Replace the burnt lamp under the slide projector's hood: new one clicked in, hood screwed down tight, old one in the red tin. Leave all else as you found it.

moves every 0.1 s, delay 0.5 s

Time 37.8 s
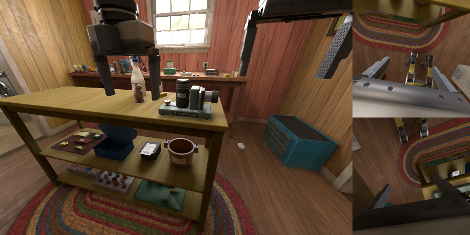C526 R547506307500600500405500530110e573472243 L475519317500600500596500470110e413484285 E517526

hold
R500498500 L500499500
R500494500e500494500 L500495500e500494500
R500489500e500488500 L500489500e500488500
R500484500e501483500 L500483500e500483500
R500480500e500480500 L500479500e500480500
R500475500e499479501 L500475500e501478500
R500474500e498479501 L500475500e502478500
R500478500e499480500 L500478500e501479500
R500480500e500480500 L500480500e500480500
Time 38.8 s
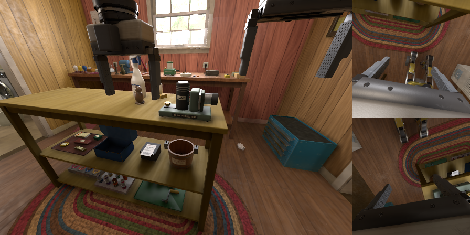C526 R546506307500600500405500530110e573472243 L475518317500600500596500471110e413484285 E517526

R500480500e500480500 L500480500e500480500
R500481500e501480500 L500480500e500480500
R500480500e500480500 L500480500e500480500
R500480500e500480500 L500481500e500480500
R500480500e500480500 L500480500e500480500
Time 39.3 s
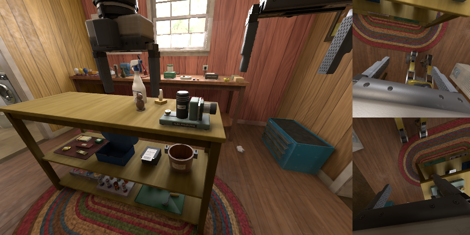C526 R546505307500600500405500530110e572472243 L475517317500600500596500470110e414483285 E517526

R500480500e500480500 L500480500e500480500
R500481500e500480500 L500481500e500480500
R500481500e500480500 L500481500e500480500
R500481500e501480500 L500481500e500480501
R500480500e501479500 L500480500e500480501
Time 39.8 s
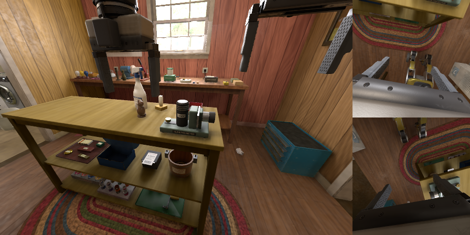C526 R546505307500600500405500530110e573472243 L475517317500600500596500470110e414483284 E517526

R500479500e500479500 L500479500e500479500
R500479500e499479500 L500479500e500479500
R500479500e500479500 L500479500e500479500
R500482500e501479499 L500482500e499480500
R500488500e502481498 L500488500e498483501
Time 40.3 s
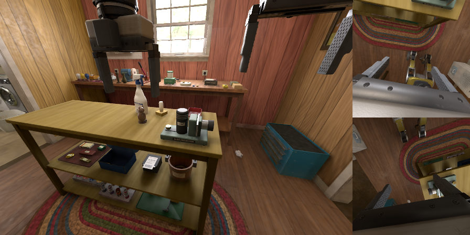C526 R546505307500600500405500530110e573472243 L475517317500600500596500470110e414484285 E517526

R500494500e502489499 L500494500e499490500
hold
hold
R500499500
hold
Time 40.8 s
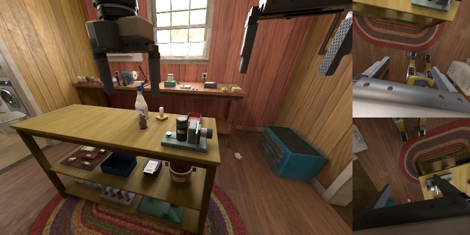C526 R546506307500600500405500530110e573472243 L475518317500600500596500470110e413484285 E517526

hold
B503500499
B512500497
B525500494
B538500490
B549499487
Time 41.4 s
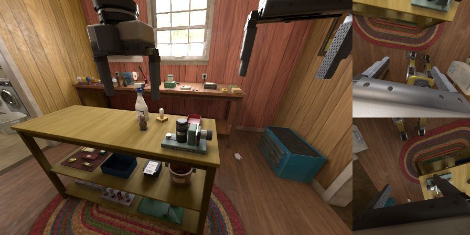C526 R546507307500600500405500530110e573472243 L475519317500600500596500470110e413484285 E517526

B557499485
B561499484
B560499484
B557499485
B550500487
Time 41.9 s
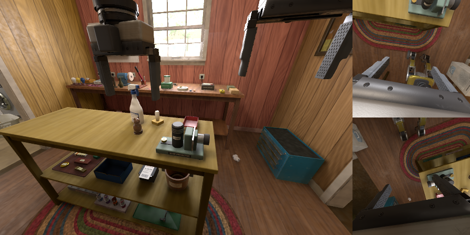C526 R546506307500600500405500530110e572472240 L475519317500600500596500470110e412484281 E517526

R500499499 B541500489
B529500492
B515500496
hold
hold
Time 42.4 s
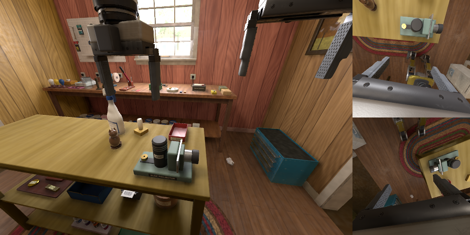C526 R546507307500600500405500530110e573472242 L475519317500600500596500471110e413484284 E517526

hold
hold
hold
hold
hold
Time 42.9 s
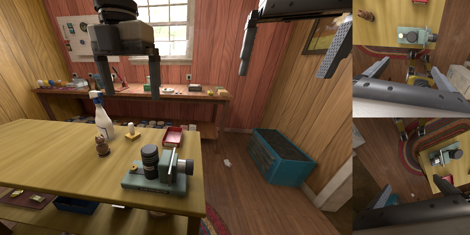C526 R547506307500600500405500530110e573472243 L475519317500600500596500470110e414484285 E517526

E504508
E515531
E529558
E536573
E533565
hold
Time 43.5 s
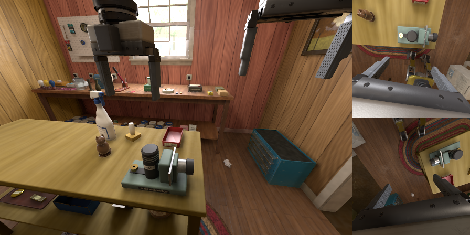C526 R547506306500600500405500530110e573472242 L475519317500600500595500470110e414484285 E518526

hold
hold
hold
hold
hold
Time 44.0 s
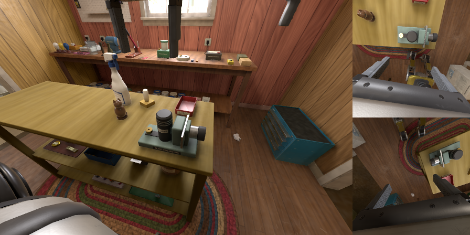C543 R558500301500600500410500544110e575466234 L488513322500600500590500457110e423478299 E526543

hold
R493507504499504502500e503503506 L499506502500506499494e497508507
R486515508498509505500e507508512 L498512504500512499489e493515514
R480521512497513507500e510511517 L496515507500516498500
R477523513496515508500e507511517 L495516508500518498495
R476524512496515509500e501509516 L496517507500519498500
R475524513497515509495e498507513 L496517507500519498496
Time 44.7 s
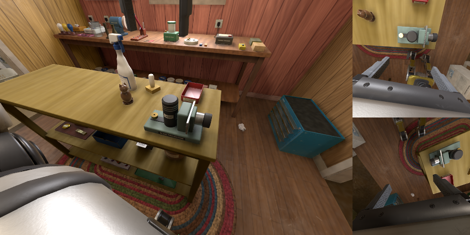C545 R559500301500600500411500546110e575465234 L490512323500600500589500454110e424478302 E527545

R475524514497515509500e498507513 L495517507500518498500
R475524514496515509495e498507514 L495517507500518498500
R476524515496515509500e498507513 L495517508499519498500
R476523515497516509500 L495517508499519498492
R476523514497516509500 L496517507500518498500
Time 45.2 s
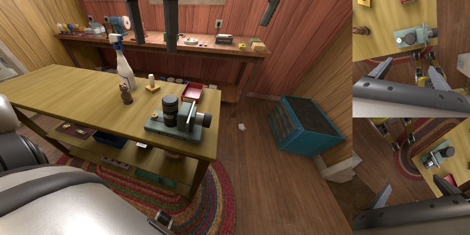C545 R547511307485599496427492567110e577470242 L488521326504600499569497428090e419486308 E527545

R476524514497515509500 L496517506500518498500
R477524515497515509500 L496517507500518498500
R477524515496515509500 L495517507500519498493
R477524514496515509500e496509511 L495517507500519498500
R477525514497515508500 L496517506500518498500
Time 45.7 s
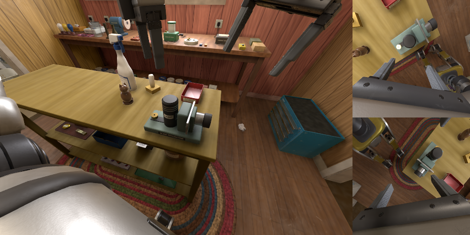C545 R533525315467594496452487587100e576475250 L485530330507600497540494408082e415494311 E527545

R478525514497515508500 L496518506500518498500
R479525514497515509500 L496518506500519497494e495509501
R480526514497516509500 L496518506500519498500
R480527513496516509500 L496517505500518498500
R482528512496515509500 L496518505500518498500
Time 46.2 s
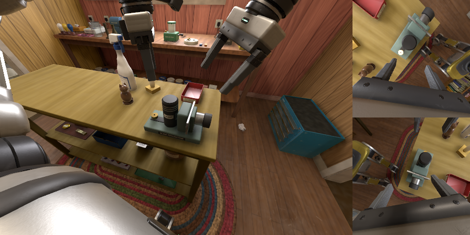C545 R520538323451587501481488597100e574480257 L483540334509599494505493400075e412502313 E527545

R484528511497514508500 L496518506500519498491
R489525508498513507500e499511508 L496518505500519498500
R494520505498510506500 L496517505500518498500
R497511502499505503500 L497518504500518498500
L497518504500519498500
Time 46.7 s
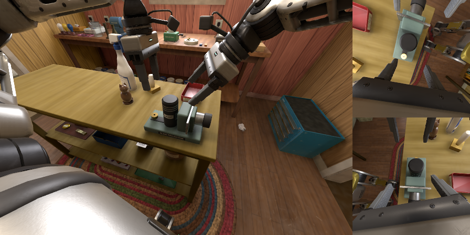C545 R509553330439579512512494599100e574488264 L481550337510599490470493405069e409507314 E527545

L497519504500519498500e500505502
L497519503500519497500e500503501
L498519502500519498500e501505502
L498518503500518498500
L498518502500518498500
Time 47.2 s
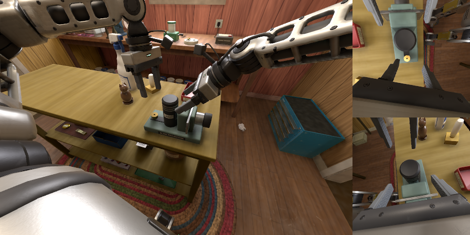C545 R505563333435573520529500596100e574492267 L479560339510598486438495422060e409512316 E527545

L498518501500518498500
L499517501500516498500
L500514501500513498500
L500507500500507499500
L500502500500502500500
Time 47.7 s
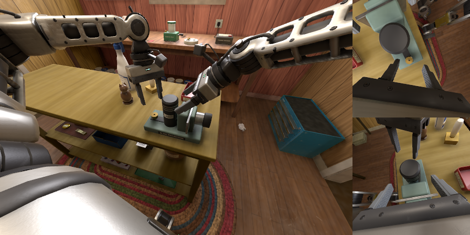C545 R505563333435573520529500596100e574492267 L477570341508598482414498448060e409515317 E527545

hold
hold
R500507502500501500500 L500508501500500500484
R500514502500502500500 L500517502
R500519502 L500522502500501500500
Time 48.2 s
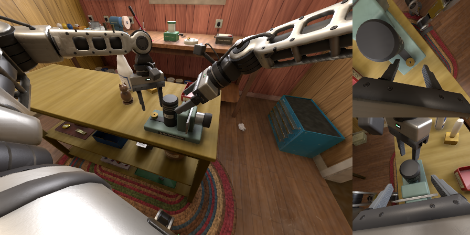C545 R505563333435573520529500596100e574492267 L477577341507598480405500469060e410518318 E527545

R500519501 L500521501e502503502
R501516500 L500518500
R501512500 L500514500
R500507500 L500509500
R500503500 L500504500
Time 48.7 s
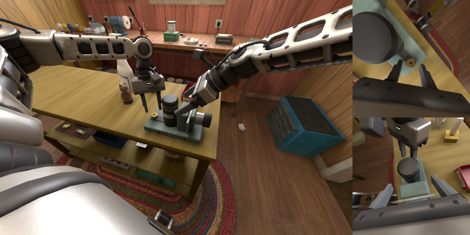C545 R505568334435573521530500595100e574494268 L477583342506598480405500470044e411520319 E527545

hold
hold
R500500500500500500473
hold
hold
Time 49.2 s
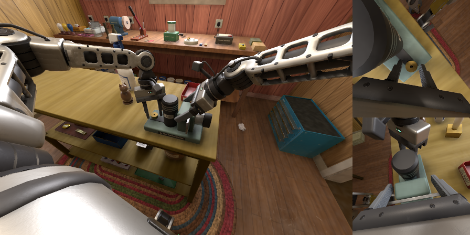C545 R505574334435573521530500595100e575498270 L477589342506598480405500470044e411521320 E527545

R500500501
hold
R500500501500500500493
hold
hold
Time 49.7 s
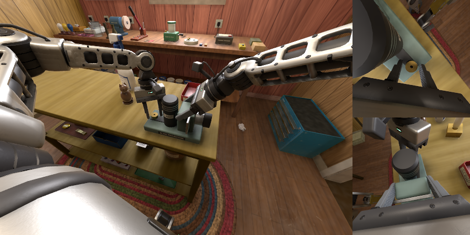C545 R505574334435573521530500595079e575498270 L477589342506598480405500470044e411521320 E527545

L500501501500500500475
L500501501500498500500
L500501500500491500500
L500501501500481500500
L501501501500467500500
L501501501500454500500e486500490
L501501501500448500500
L501501502500447500500
L501501502500447500500
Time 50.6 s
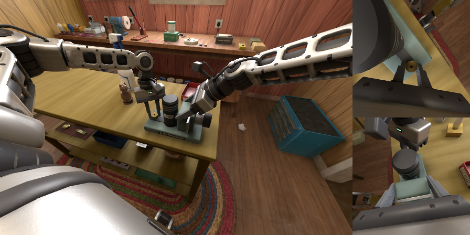C545 R505574334435573521530500595079e575498270 L477590342509598481410500457028e410521319 E527545

L501501502500446500500e493500493
L501501502500446500500
L501501502500449500500
L501501502500461500500
L501501502500475500510
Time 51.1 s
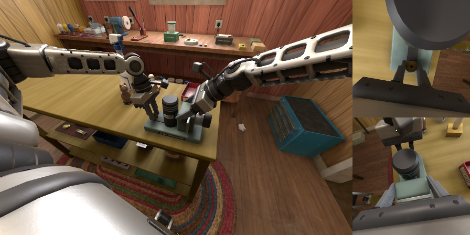C545 R505574334435573521530500595079e575498270 L477590343521598498492500400028e402523313 E527545

L501501502500495500500
L501501502500515500500
L500500500500534500500e501497500
L499500499500546500500
L500500500500552500500
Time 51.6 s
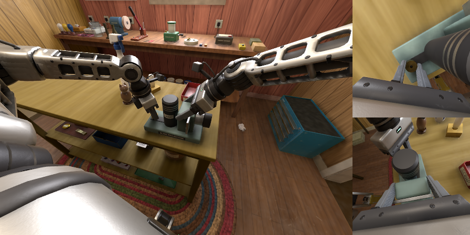C545 R505574334435573521530500595079e575498270 L477590343517598512557500418034e401523312 E527545

L500501499500553500500
L500500499500553500500
L499500499500554500500e514496511
L500500499501554500500
L499500500501551500500
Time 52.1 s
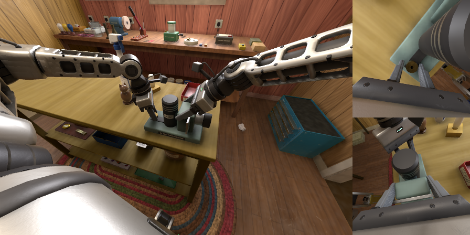C545 R505574334435573521530500595079e575498270 L477590343521598497487500401038e402522313 E527545

L499500500500539500500
L500500500500525500481
L500500500500505500500e502497501
L500500501500485500500e496498497
L501500501500466500500
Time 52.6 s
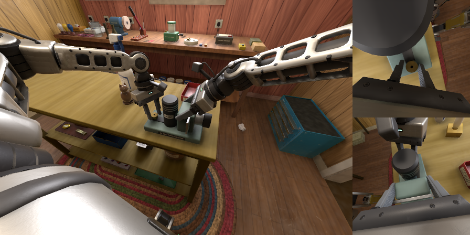C545 R505574334435573521530500595079e575498270 L477590342511598482415500448038e409522318 E527545

L501500501501453500500
L501500502501448500500e484501488
L501500502500447500500
L501500502500447500500
L500500502501447500500
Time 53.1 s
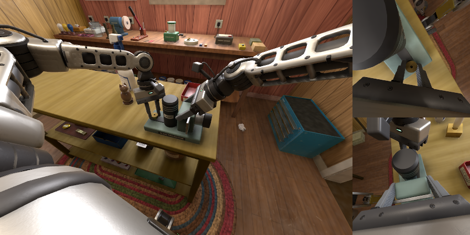C545 R505574334435573521530500595079e575498270 L477590342511598482417500444027e409522318 E527545

L500500502501447500500e494498494
L500500502500449500500
L500500502500460500500
L500500502500475500510
L500500502501495500500
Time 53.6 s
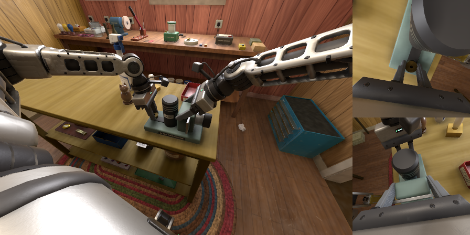C545 R505574334435573521530500595079e575498270 L477590342521598500502500400027e402523312 E527545

L500501500500514501500
L500501500500533500500
L500500499500547500500
L500500499500552500500e505497504
L500500499500553500500
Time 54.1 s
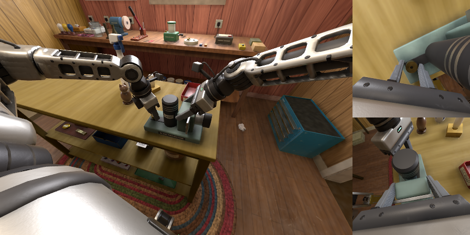C545 R505574334435573521530500595079e575498270 L477590343517598512556500417037e401522312 E527545

L500500500500554500500
L499501499500554500500
L500500499500553500500e516496512
L500500499500551500500
L499500500500540500500
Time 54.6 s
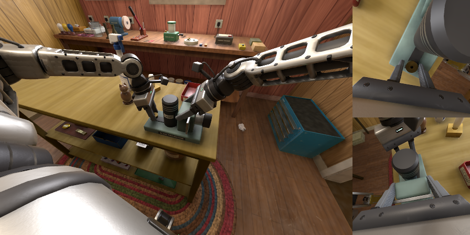C545 R505574334435573521530500595079e575498270 L477590343520598496478500403037e403522313 E527545

L499501500500525500482
L500500500501504500500
L500500500501485500500e495497496
L501500501501467500500
L501500501501453500500
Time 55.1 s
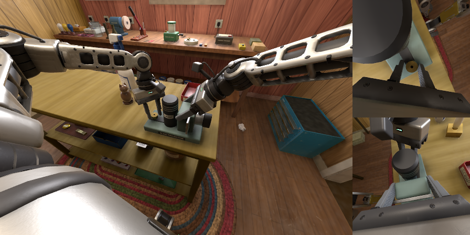C545 R505574334435573521530500595079e575498270 L477590342508598481409500459037e410521319 E527545

L501500501501447500500
L501500501501447500500e485501488
L501500502500447500500
L501500502500447500500
L501500502500447500500
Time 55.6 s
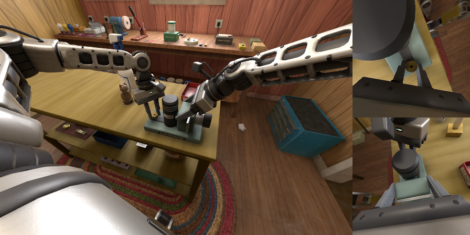C545 R505574334435573521530500595079e575498270 L477590342515598485430500429027e407522317 E527545

L501500502500449500500e500498499
L501500503500460500500
L501500503500474500500
L501500503500487500500
hold
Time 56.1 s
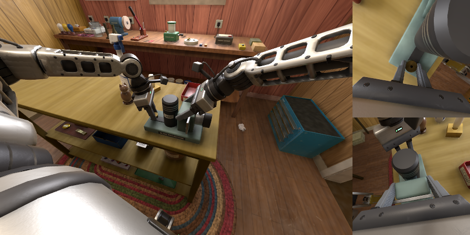C545 R505574334435573521530500595079e575498270 L477590343521598504522500402027e401523312 E527545

hold
L501500502500508500510
L501500502500519500500
L501500502500535501500
L500501499500547501500e502499502
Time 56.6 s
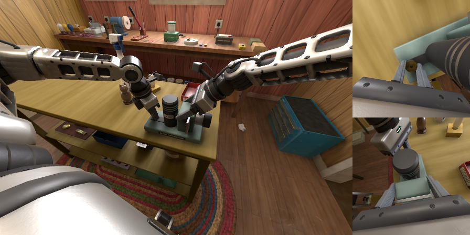C545 R505574334435573521530500595079e575498270 L477590343517598512561500421027e401522312 E527545

L500501499500552500500
L500500499500553500500
L500500499500553500500e511497509
L500500499500553500500
L500500499500554500500
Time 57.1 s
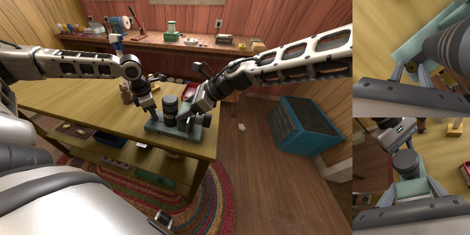C545 R505574334435573521530500595079e575498270 L477590343520598504517500401037e401523312 E527545

L499500499500552500500e516495511
L499500500500540500500
L500500500500524500489
L500501500500504499500
L501501500501485499500
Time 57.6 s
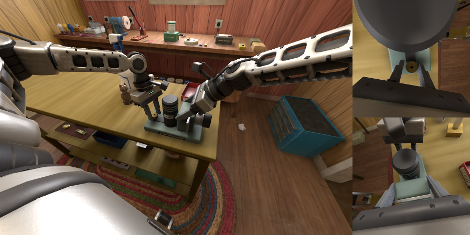C545 R505574334435573521530500595079e575498270 L477590342514598484426500433037e408522317 E527545

L501501501501467500500
L501501501500453500500e484502489
L501501501500447499500
L501501501500447499500
L501501501500447500500e488500490
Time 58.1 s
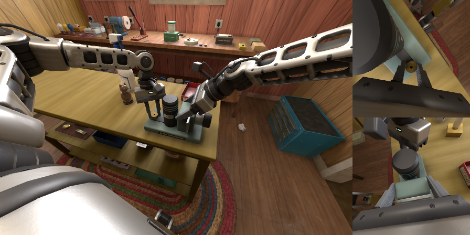C545 R505574334435573521530500595079e575498270 L477589342509598481410500457028e410521319 E527545

L501501501500447500500
L500501501500447500500
L500501501500449500500
L500501501500460500500
L500501501500475500509e501497501
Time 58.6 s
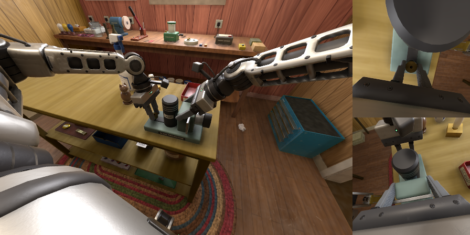C545 R505574334435573521530500595079e575498270 L477590342520598496482500402028e403522313 E527545

L500501500500495500500
L501501500500515500500
L500500500500533500500
L500500500500546500500
L500500500500552500500e503498503
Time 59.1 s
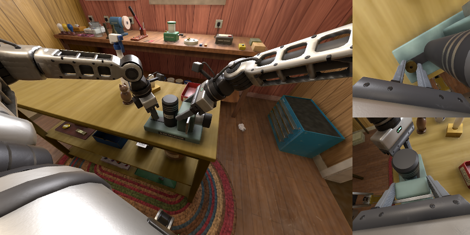C545 R505574334435573521530500595079e575498270 L477590343517598512557500418031e401522312 E527545

L500500499500554500500
L500500499500554500500
L499500499500553500500e513496510
L499500500500553499500
L500500500500551499500
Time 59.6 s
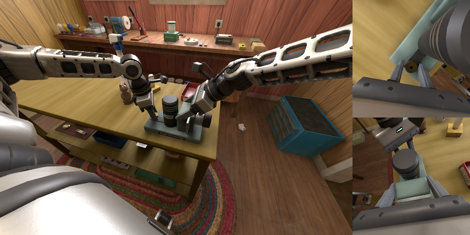C545 R505574334435573521530500595079e575498270 L477590342520598497487500401037e402522313 E527545

L500501499500540500500
L499500500501525500489e508496505
L499500501501504500500
L500500500500485500500
L501500500500467500500
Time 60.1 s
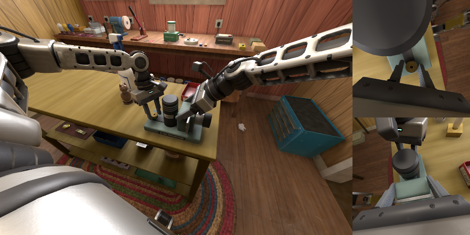C545 R505574334435573521530500595079e575498270 L477589342511598482415500448037e409521318 E527545

L501500501500453500500
L501500501500448500500e486501489
L501500501500447500500
L501500501500447500500
L501500501500447500500
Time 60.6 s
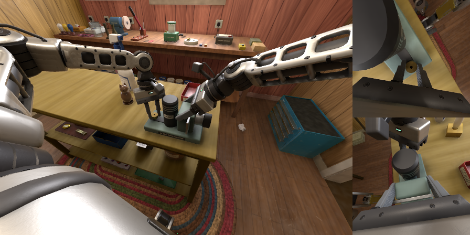C545 R505574334435573521530500595079e575498270 L477590342512598483417500444028e409521318 E527545

L500500501500447500500e495499495
L500500501500449500500
L500500501500460499500
L500500501500475499509
L500500500500495500500
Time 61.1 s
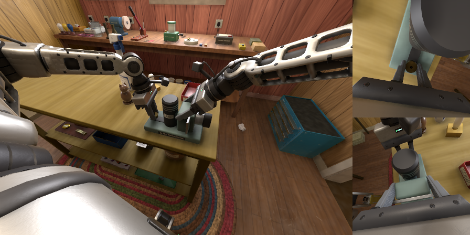C545 R505574334435573521530500595079e575498270 L477589342520598500502500400028e402522313 E527545

L500500500500514500500
L500501500500533500500e501498500
L500501499500547500500
L500500500500552500500
L500500499500553500500
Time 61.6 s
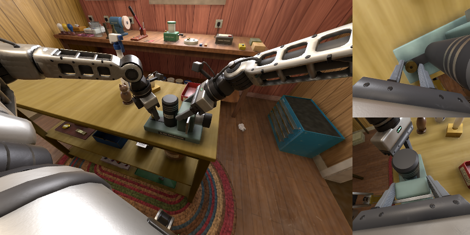C545 R505574334435573521530500595079e575498270 L477589343517598512556500417037e401522312 E527545

L500500499500554500500
L500500500500554500500e514495511
L500500500500553500500
L499500499501551500500
L499501499500540500500
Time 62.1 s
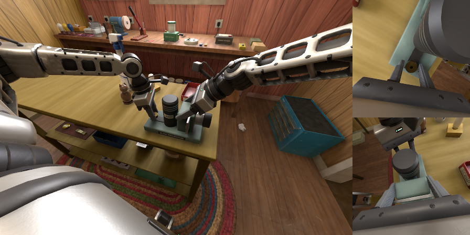C545 R505574334435573521530500595079e575498270 L477589342520598495478500403037e403522313 E527545

L499500500500525500489e508497505
L500500501500504500500
L500500501500485500500
L501500501501466500500
L501500501501453500500e484502489
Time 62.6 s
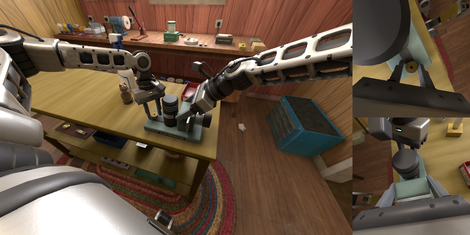C545 R505574334435573521530500595079e575498270 L477589342507598480407500463037e411521319 E527545

L501500501500448499500
L501500501500447499500
L500500501500447500500e489499490
L500500501500447500500
L500500501500447500500
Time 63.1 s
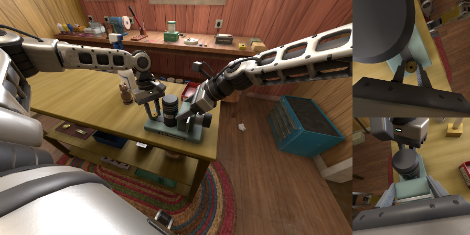C545 R505574334435573521530500595079e575498270 L477590342514598486430500429028e407521317 E527545

L500500501500449500500
L500500501500460500500
L500500500500473500500
L500500500500487500500
L500500500500496500500
